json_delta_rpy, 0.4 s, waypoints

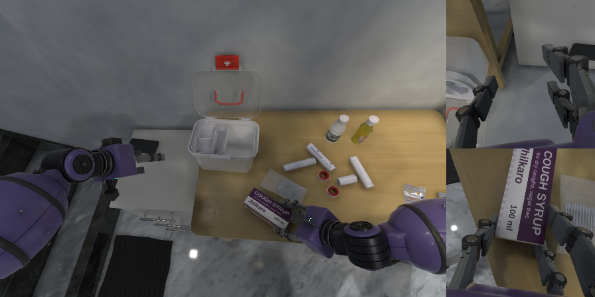R 460 88 40, 30 49 -82, 85 -53 0, 59. L 594 505 153, 46 -18 -87, -10 96 -25, 71. Camera 337 186 723, 46 14 -88, 8 -99 -11

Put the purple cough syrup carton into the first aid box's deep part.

{"right": {"position": {"x": -1.5, "y": 1.3, "z": 13.5}, "rotation": {"roll": 1.2, "pitch": 1.3, "yaw": -1.7}, "grip": 0.42}}
